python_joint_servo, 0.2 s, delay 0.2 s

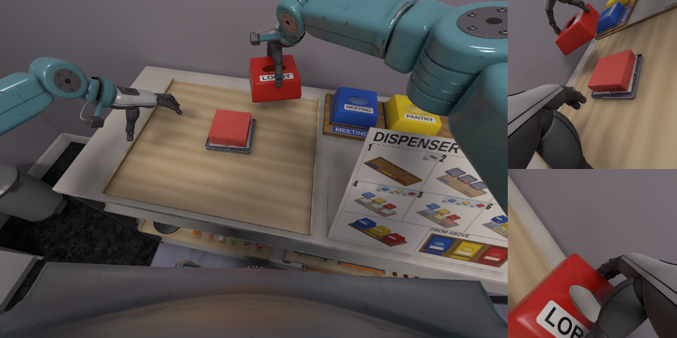R joints 96 3 -102 47 73 -52 45, 683 -35 190, 0 0 -100, 99 14 0, 96, tips 15 -22 117, 21 116 119, 4 116 121. L joints 61 62 -64 95 86 -51 -20, 515 294 123, 0 0 -100, -70 71 0, 96, tips 15 28 114, 21 -122 114, 4 -122 115. Torso joints 346. Base. Camera 123 3 566, 51 2 -86, 4 -100 0
right.servo_j([1.677, 0.060, -1.787, 0.815, 1.278, -0.913, 0.789])
right.gripper.move(0.096)
right.move_thumb(0.015, -0.022, 0.117)
right.move_index(0.021, 0.116, 0.119)
right.move_middle(0.004, 0.116, 0.121)
left.servo_j([1.063, 1.080, -1.112, 1.662, 1.496, -0.887, -0.342])
left.gripper.move(0.096)
left.move_thumb(0.015, 0.028, 0.114)
left.move_index(0.021, -0.122, 0.114)
left.move_middle(0.004, -0.122, 0.115)
torso.move(0.346)
base.move(0.000, 0.000, 0.000)

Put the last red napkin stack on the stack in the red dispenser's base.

right.servo_j([1.678, 0.066, -1.787, 0.825, 1.275, -0.911, 0.794])
right.move_thumb(0.014, -0.016, 0.119)
right.move_index(0.021, 0.111, 0.121)
right.move_middle(0.005, 0.109, 0.122)
left.servo_j([1.065, 1.078, -1.113, 1.664, 1.492, -0.890, -0.337])
left.move_thumb(0.015, 0.028, 0.113)
base.move(-0.001, 0.006, 0.107)
